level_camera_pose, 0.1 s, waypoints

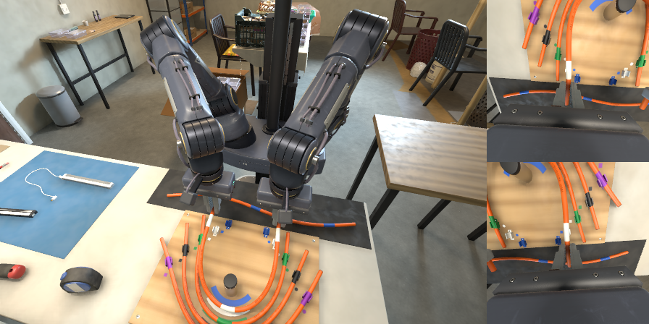R -82 487 352, 0 100 0, -98 0 22, 9. L 84 487 312, 0 100 0, -97 0 25, 9. Base. Camera 599, -1 68 73, 100 1 0
R480622338500600500402500522009 L521622328500600500403500525009 B500500500

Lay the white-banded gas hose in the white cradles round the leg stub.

R479629341500600500402500522000 L522630330500600500405500532000
